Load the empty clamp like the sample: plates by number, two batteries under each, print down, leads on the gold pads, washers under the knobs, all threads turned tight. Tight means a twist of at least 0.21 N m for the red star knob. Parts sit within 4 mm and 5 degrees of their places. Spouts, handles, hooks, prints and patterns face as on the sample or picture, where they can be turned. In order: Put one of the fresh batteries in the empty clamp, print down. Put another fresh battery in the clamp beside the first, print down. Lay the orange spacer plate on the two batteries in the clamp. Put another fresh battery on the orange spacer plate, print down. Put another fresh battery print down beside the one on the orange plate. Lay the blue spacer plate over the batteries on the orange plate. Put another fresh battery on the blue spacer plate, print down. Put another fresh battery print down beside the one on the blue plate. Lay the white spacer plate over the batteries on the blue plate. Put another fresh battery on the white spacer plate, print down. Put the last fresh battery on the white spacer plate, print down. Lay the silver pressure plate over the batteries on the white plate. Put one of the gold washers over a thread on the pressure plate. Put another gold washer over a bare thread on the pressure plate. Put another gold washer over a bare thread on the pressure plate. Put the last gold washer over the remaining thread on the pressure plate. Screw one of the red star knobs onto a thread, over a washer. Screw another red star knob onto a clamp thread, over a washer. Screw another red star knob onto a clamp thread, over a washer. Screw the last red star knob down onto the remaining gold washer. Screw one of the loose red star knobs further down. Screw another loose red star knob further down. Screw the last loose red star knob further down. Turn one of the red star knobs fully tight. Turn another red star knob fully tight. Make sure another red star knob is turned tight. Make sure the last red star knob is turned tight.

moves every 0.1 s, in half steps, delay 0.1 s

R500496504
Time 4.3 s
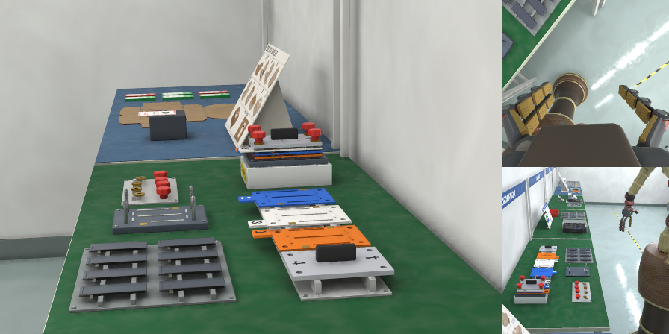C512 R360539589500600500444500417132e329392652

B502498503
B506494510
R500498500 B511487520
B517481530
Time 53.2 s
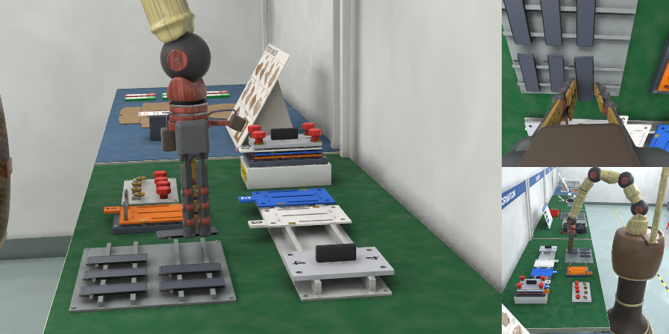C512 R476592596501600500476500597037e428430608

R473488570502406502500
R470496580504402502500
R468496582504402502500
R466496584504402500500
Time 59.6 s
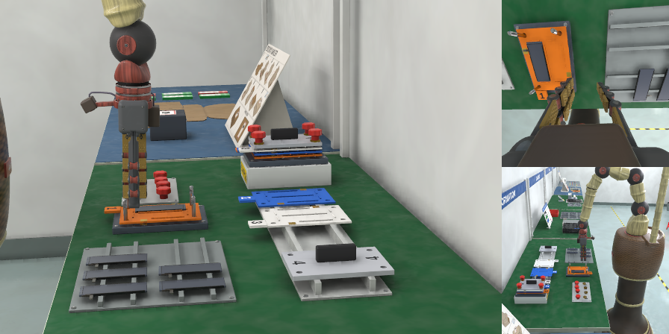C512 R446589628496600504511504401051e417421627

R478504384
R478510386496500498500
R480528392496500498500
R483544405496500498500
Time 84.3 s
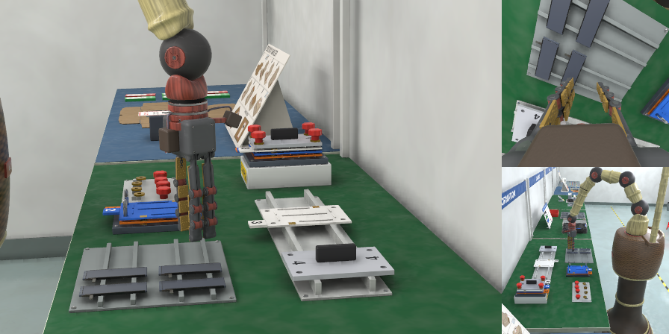C512 R477592584500600501453499588050e426431602

R511536461498558498500
R505518480498538498500
R498504494498518498500
R498498500
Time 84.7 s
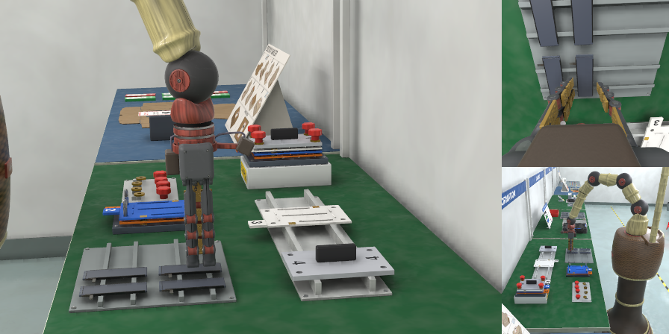C512 R479599576500600501490499599050e429439595

hold
hold
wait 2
R498496506
hold
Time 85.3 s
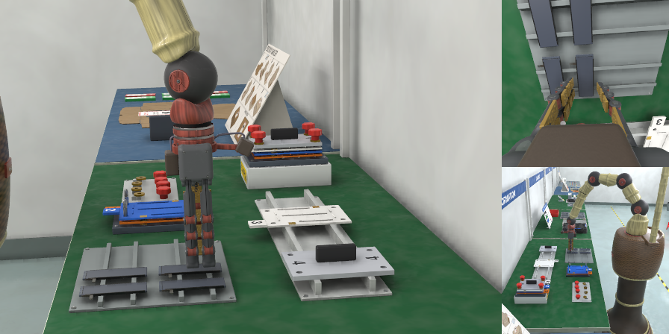C512 R479599576501600501490500600050e429440595

hold
hold
hold
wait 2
R496504500
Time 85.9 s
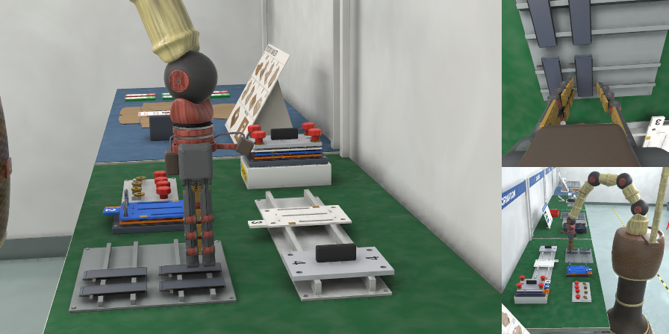C512 R479599577501600501490500600050e429439596

R494512500
R494516500
R498514500
R498510502
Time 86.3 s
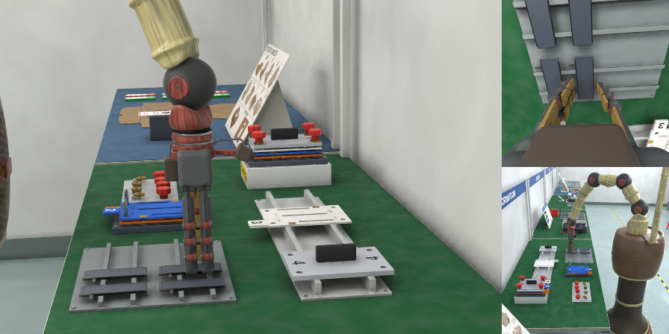C512 R479602576501600501490500600050e430441595

hold
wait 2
R498498502500500500481
hold
hold
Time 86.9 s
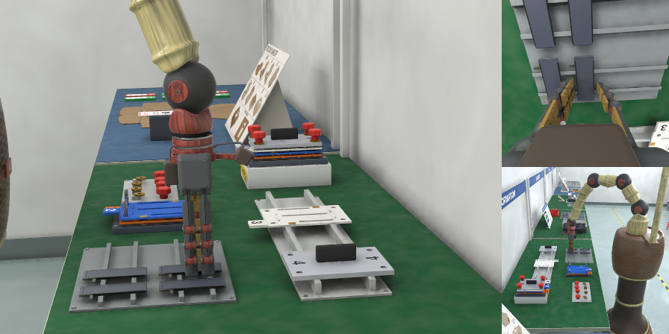C512 R479603576501600500490500600050e430443595

hold
hold
hold
hold
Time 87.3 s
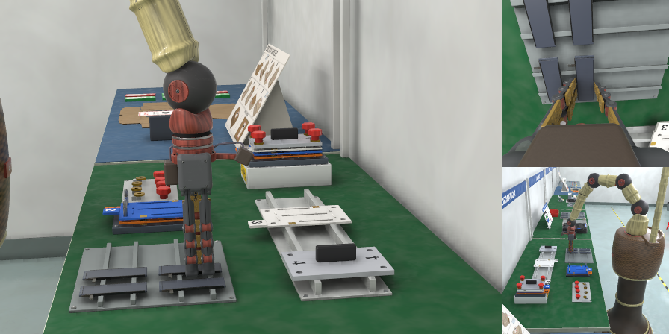C512 R479603576501600500490500600038e430443595

hold
hold
R496500502500500500492
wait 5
R498492502
R498480504500498500500
R498452506500492500500
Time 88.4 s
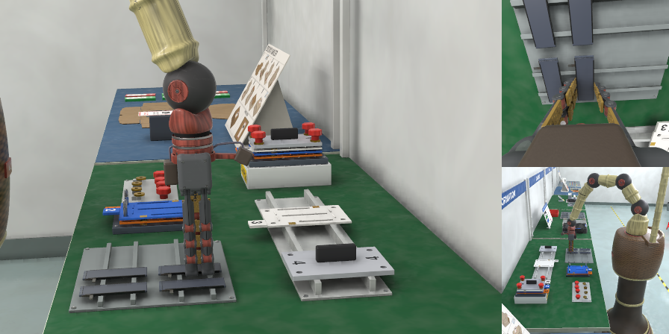C512 R479603576501600500490500600037e430442595

R493430514500482500500
R488428531500460502500
R480444553502438502500
R477468575502418502500
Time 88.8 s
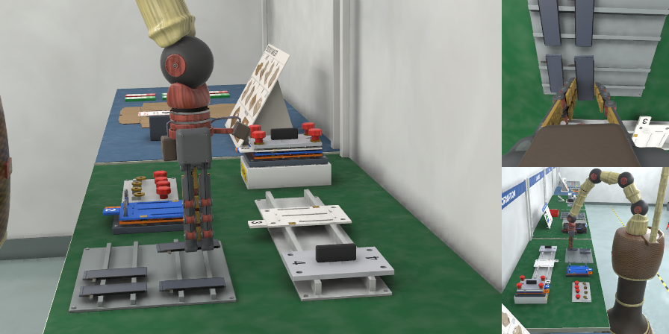C512 R478592579501600500476500597037e426433598

R474484588502408502500
R469494594504404502500
R467496596504404502500
R465498596504406500500
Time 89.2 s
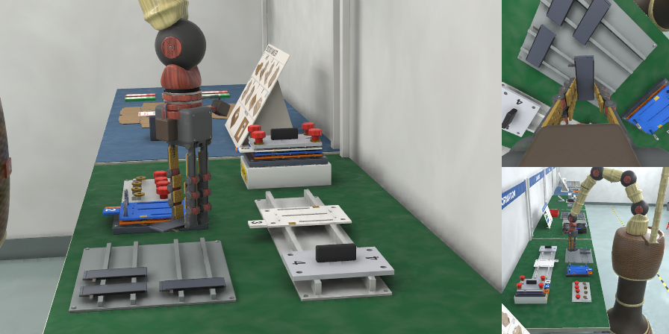C512 R473588596499600501424499565037e425427608

R465496598504406500500
R465496598506404500500
R467496596506404500500
R467498596506404500500
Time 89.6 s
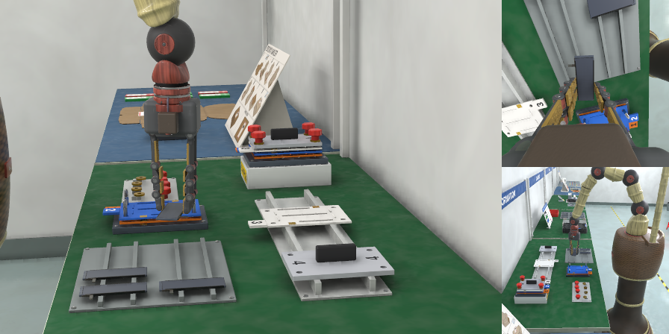C512 R466588616497600502400497502037e423424620

R467498596506404500500
R469498596506404500500
R467498596508404501500
R467496596508404501500
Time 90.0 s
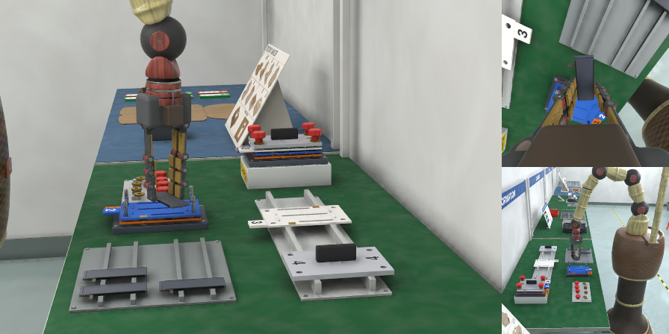C512 R460588636495600503421498438037e422423632

R469496594508406499500
R472498584508408499500
R475502572508414499500
R485516549508436499500
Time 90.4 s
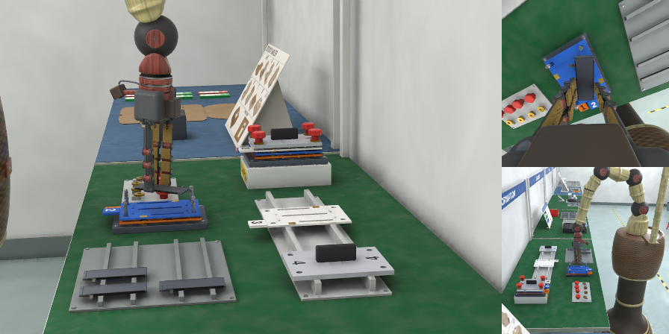C512 R453588655493600503477501403037e419423645

R490532527506460500500
R495540510504480500500
R500532502
R498516500
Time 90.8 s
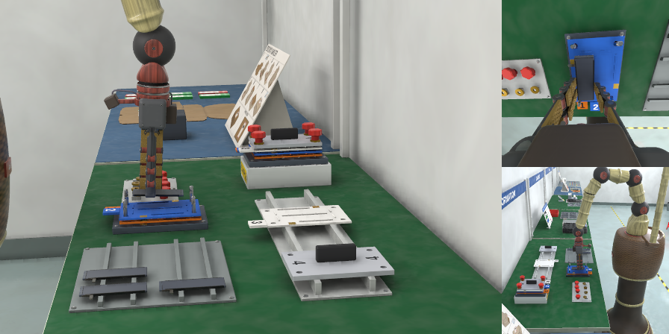C512 R451594663492600504511505401037e420428650

hold
hold
hold
hold
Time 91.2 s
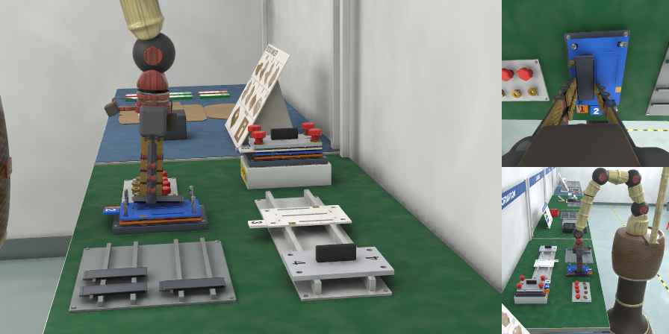C512 R451597663493600504512505401037e421430650

hold
R500498494
hold
hold
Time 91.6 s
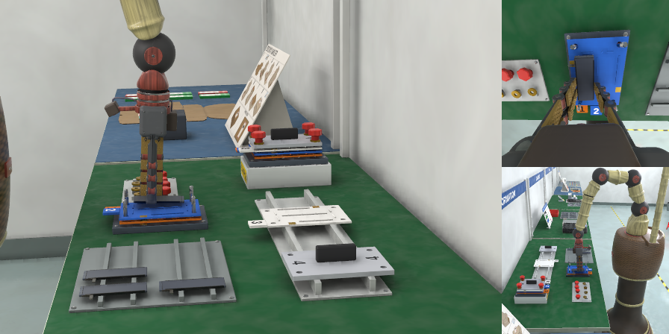C512 R451597663492600504512505401037e421430650

hold
hold
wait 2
R498502496
R498506496
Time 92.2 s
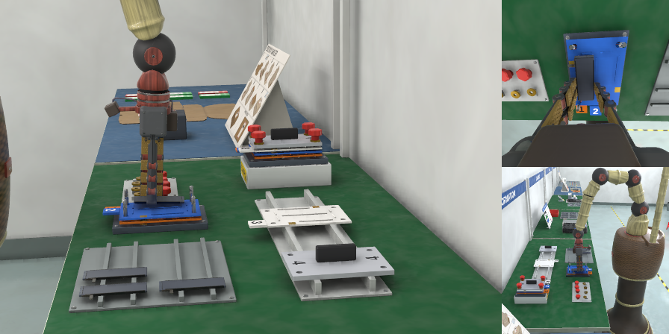C512 R451597662492600504512505401037e421430650

R498506496
R500502498
R502498496
R502498496500500500510
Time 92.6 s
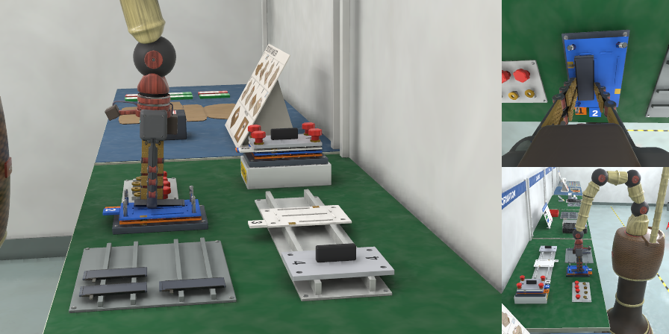C512 R451598662493600504511505401037e422431650

R502498496500500500507
hold
hold
hold
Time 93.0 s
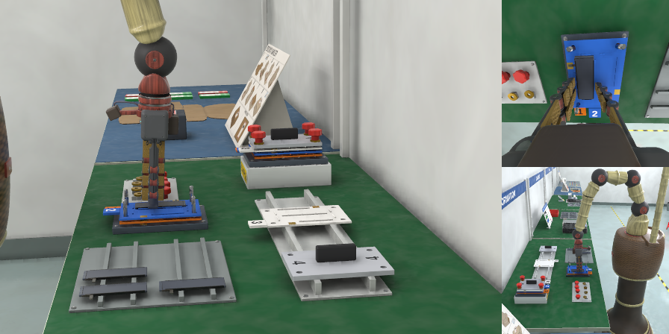C512 R452598662493600504511505401047e422431649

hold
hold
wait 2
R498486498
R498474498500500500506
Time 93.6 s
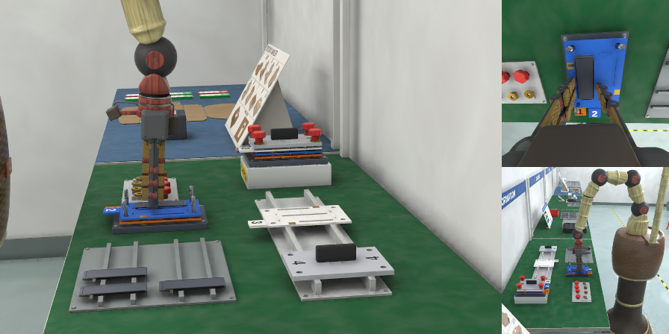C512 R452598662492600504511505401045e422431649

R500458496
R496452494
R496462478
R493480457
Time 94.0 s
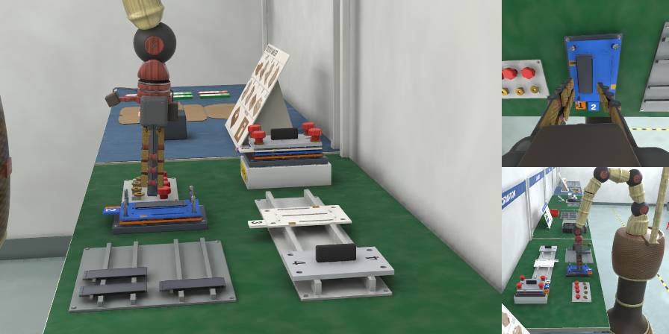C512 R452590661493600504512505401051e419426648

R491492425500500500500
R491496401
R486498387498500498500
R484498385
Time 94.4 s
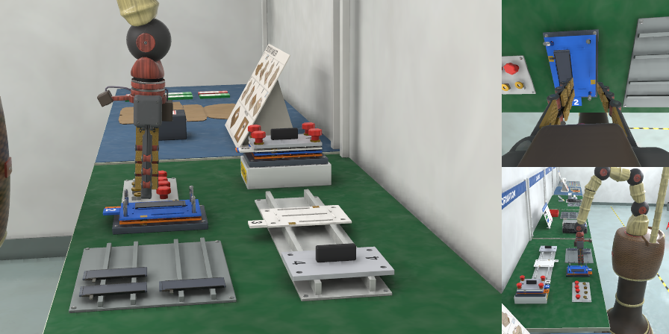C512 R450589645493600505511505401051e418423639

R482498382496500496500
R486498383496500496500
R486496383494500496500
R484498383
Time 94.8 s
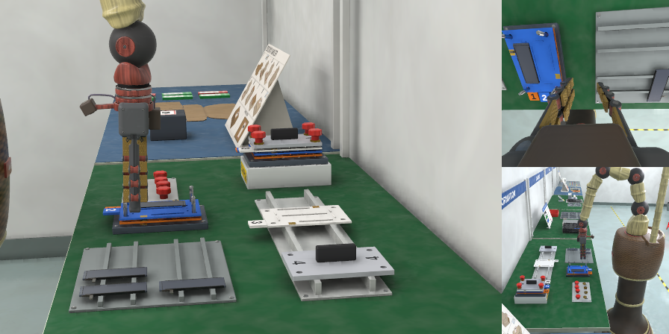C512 R448589621496600504512504401051e416422624

R484498383494500498500
R486500381496500496500
R486502383496500496500
R486510385496500498500
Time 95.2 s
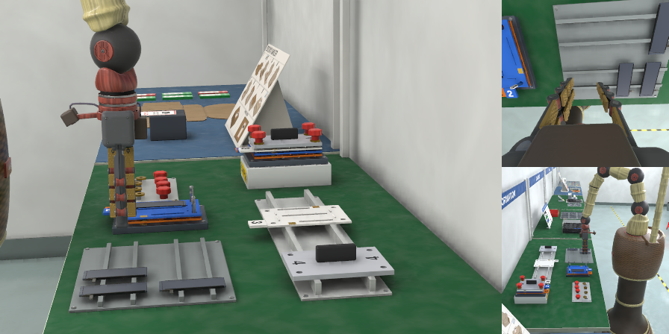C512 R445590597498600502511502401051e413422608

R486528391
R487544403496500500500
R491542431
R495528460
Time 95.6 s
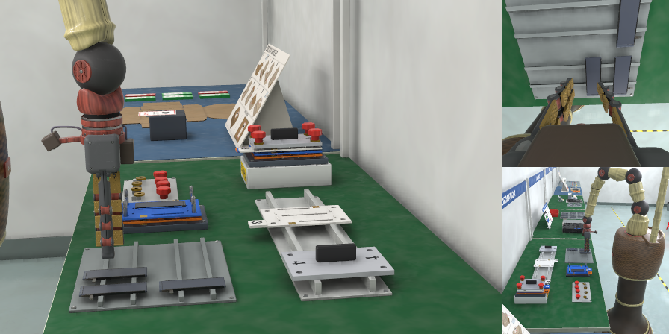C512 R442596576499600501511502401051e412428593

R497512484
hold
hold
hold
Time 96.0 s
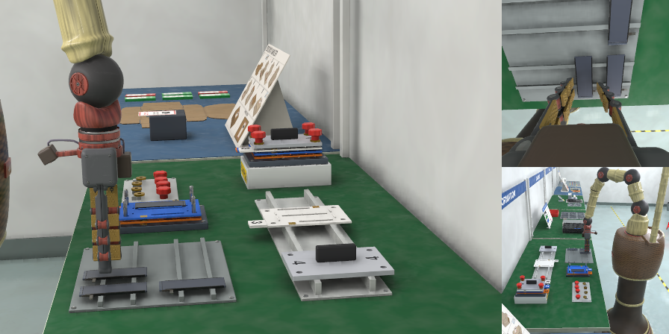C512 R442599572499600500512501401051e413432589

hold
hold
R500496502
R498496504
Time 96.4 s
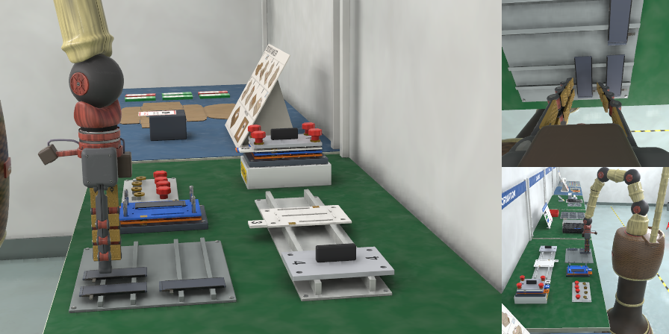C512 R442599572499600500511500401051e413432589

hold
hold
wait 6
R498496504
hold
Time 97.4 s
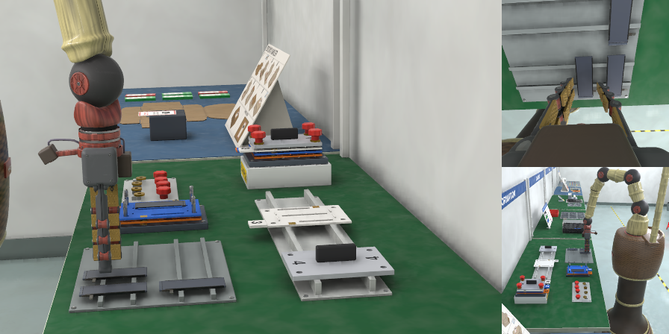C512 R442599572499600500511500401051e413432589

hold
hold
R496506502
R496514502
R496516504
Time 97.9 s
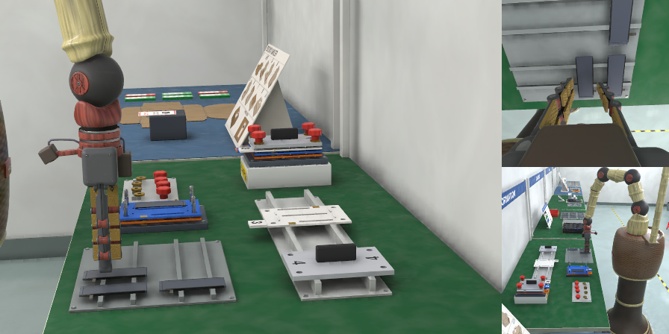C512 R442600573499600500511500401051e413432589

R498514502
R496508502
R496504502
hold
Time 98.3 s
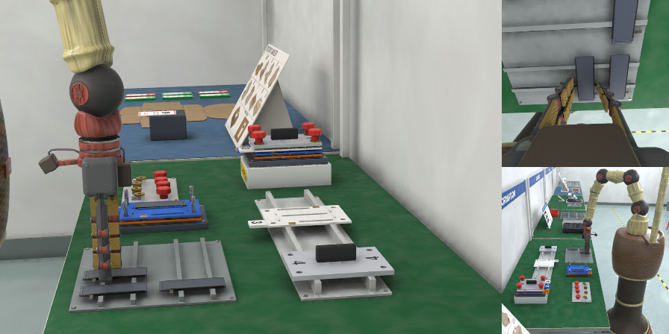C512 R442603573499600500511500401051e414435589

hold
hold
R498498502500500500480
hold
